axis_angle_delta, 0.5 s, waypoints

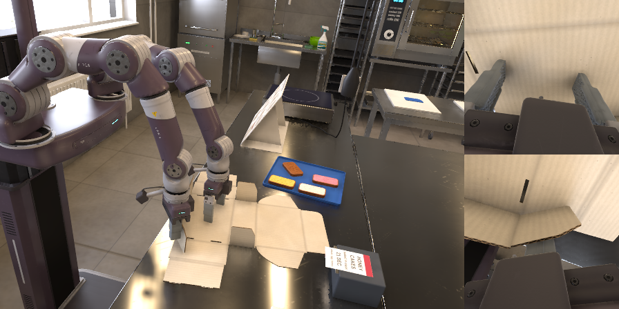R 449 -152 42, -1 -1 -100, 63 -78 0, 0. L 512 33 15, 0 0 -100, -11 -99 0, 93. Base. Camera 726 -862 691, -17 87 -46, 97 24 9

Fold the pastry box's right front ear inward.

right position: -0.5 -0.7 0.1; rotation: 0.02 0.05 1.00 5.4
left position: 0.3 0.0 0.0; rotation: 0.57 -0.72 -0.39 0.1; gripper: 9.4
base: 0.0 0.0 0.0
